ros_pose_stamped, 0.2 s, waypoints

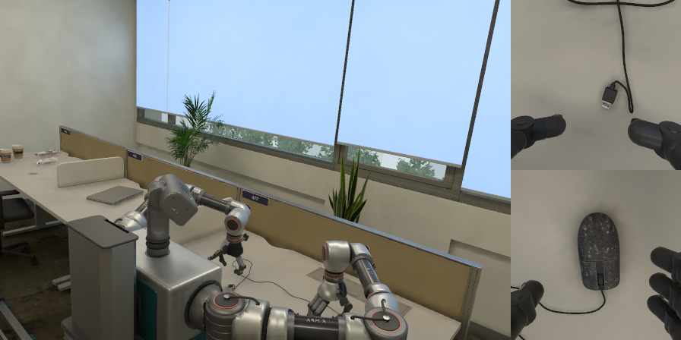R 476 -338 105, -1 -6 -100, -84 54 -2, 89, tips 0 -54 145, 23 53 147, 0 53 146, -23 52 147. L 514 150 78, 10 16 -98, 3 -99 -15, 46, tips 0 34 129, 23 -103 129, 0 -30 131, -23 -98 133. Base. Camera -559 -844 861, 74 62 -24, 65 -75 7
right_pose: {position: {x: 0.4757, y: -0.3377, z: 0.1051}, orientation: {x: 0.480, y: -0.877, z: 0.022, w: 0.017}}
right_gripper: {position: 0.0892}
right_thumb: {thumb_x: 0.0000, thumb_y: -0.0540, thumb_z: 0.1449}
right_index: {index_x: 0.0230, index_y: 0.0528, index_z: 0.1466}
right_middle: {middle_x: 0.0000, middle_y: 0.0528, middle_z: 0.1464}
right_ring: {ring_x: -0.0230, ring_y: 0.0522, ring_z: 0.1469}
left_pose: {position: {x: 0.5140, y: 0.1499, z: 0.0782}, orientation: {x: -0.996, y: -0.010, z: -0.050, w: 0.077}}
left_gripper: {position: 0.0462}
left_thumb: {thumb_x: 0.0000, thumb_y: 0.0337, thumb_z: 0.1293}
left_index: {index_x: 0.0230, index_y: -0.1025, index_z: 0.1290}
left_middle: {middle_x: 0.0000, middle_y: -0.0302, middle_z: 0.1307}
left_ring: {ring_x: -0.0230, ring_y: -0.0981, ring_z: 0.1331}
base: {forward: 0.0000, left: 0.0000, turn_left: 0.000}

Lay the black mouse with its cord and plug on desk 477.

right_pose: {position: {x: 0.4787, y: -0.3370, z: 0.1552}, orientation: {x: 0.463, y: -0.883, z: 0.055, w: 0.048}}
right_gripper: {position: 0.0907}
right_thumb: {thumb_x: 0.0000, thumb_y: -0.0551, thumb_z: 0.1447}
right_index: {index_x: 0.0230, index_y: 0.0533, index_z: 0.1465}
right_middle: {middle_x: 0.0000, middle_y: 0.0534, middle_z: 0.1463}
right_ring: {ring_x: -0.0230, ring_y: 0.0525, ring_z: 0.1467}
left_pose: {position: {x: 0.5101, y: 0.1504, z: 0.1244}, orientation: {x: -0.991, y: -0.026, z: -0.124, w: 0.051}}
left_gripper: {position: 0.0451}
left_thumb: {thumb_x: 0.0000, thumb_y: 0.0327, thumb_z: 0.1297}
left_index: {index_x: 0.0230, index_y: -0.1026, index_z: 0.1289}
left_middle: {middle_x: 0.0000, middle_y: -0.0309, middle_z: 0.1305}
left_ring: {ring_x: -0.0230, ring_y: -0.1026, ring_z: 0.1287}
